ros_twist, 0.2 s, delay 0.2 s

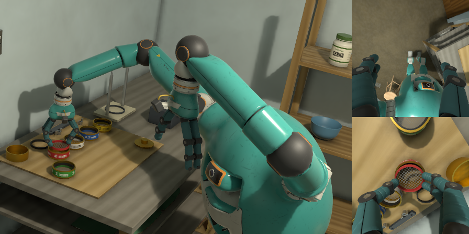R 388 -598 869, -1 -1 -100, 98 -20 0, 47, tips 0 -33 145, 12 32 147, -12 32 147. L 423 121 1205, 0 0 -100, 0 -100 0, 126, tips 0 75 145, 12 -74 147, -12 -74 147. Base. Camera 1132 1057 1774, -55 -74 -39, -83 54 15

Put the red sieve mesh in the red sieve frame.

right_twist: {linear: {x: -0.002, y: 0.001, z: -0.019}, angular: {x: 0.00, y: 0.00, z: 0.00}}
right_gripper: {position: 0.033}
right_thumb: {thumb_x: 0.000, thumb_y: 0.000, thumb_z: 0.000}
right_index: {index_x: 0.000, index_y: 0.000, index_z: 0.000}
right_middle: {middle_x: 0.000, middle_y: 0.000, middle_z: 0.000}
left_twist: {linear: {x: 0.000, y: 0.000, z: 0.000}, angular: {x: 0.00, y: 0.00, z: 0.00}}
left_gripper: {position: 0.126}
left_thumb: {thumb_x: 0.000, thumb_y: 0.000, thumb_z: 0.000}
left_index: {index_x: 0.000, index_y: 0.000, index_z: 0.000}
left_middle: {middle_x: 0.000, middle_y: 0.000, middle_z: 0.000}
cmd_vel: {linear: {x: 0.000, y: 0.000}, angular: {z: 0.00}}
